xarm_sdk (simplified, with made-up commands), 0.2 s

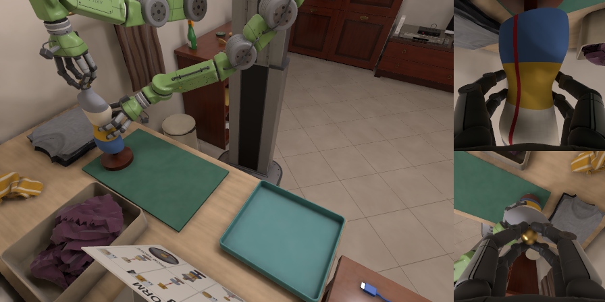R 564 -341 356, -1 0 -100, 28 -96 0, 2, tips 19 -8 146, 18 10 146, -18 6 146, -18 -6 146. L 563 -339 185, 76 -55 -35, 59 81 0, 75, tips 19 46 146, 18 -45 146, -18 -44 146, -18 37 147. Base. Camera 1015 364 739, -65 -31 -69, -43 90 -1
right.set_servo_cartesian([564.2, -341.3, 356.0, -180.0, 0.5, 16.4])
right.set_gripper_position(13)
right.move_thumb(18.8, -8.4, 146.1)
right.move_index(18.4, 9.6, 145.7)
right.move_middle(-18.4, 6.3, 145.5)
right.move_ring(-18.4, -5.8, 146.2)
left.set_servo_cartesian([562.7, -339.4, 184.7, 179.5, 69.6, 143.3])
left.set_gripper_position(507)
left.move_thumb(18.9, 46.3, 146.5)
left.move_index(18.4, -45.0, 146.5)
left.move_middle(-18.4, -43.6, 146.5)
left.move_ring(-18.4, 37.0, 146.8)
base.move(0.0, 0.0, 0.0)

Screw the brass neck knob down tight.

right.set_servo_cartesian([564.3, -340.8, 357.9, -180.2, 0.1, 17.4])
right.set_gripper_position(11)
right.move_thumb(18.9, -9.0, 146.6)
right.move_index(18.4, 10.1, 146.2)
right.move_middle(-18.4, 6.9, 146.1)
right.move_ring(-18.4, -6.3, 146.7)
left.set_servo_cartesian([562.1, -338.9, 184.6, 179.9, 69.8, 143.7])
left.set_gripper_position(407)
left.move_thumb(18.4, 33.4, 145.7)
left.move_index(17.4, -26.2, 144.5)
left.move_middle(-19.4, -24.6, 144.4)
left.move_ring(-19.4, 18.7, 143.5)
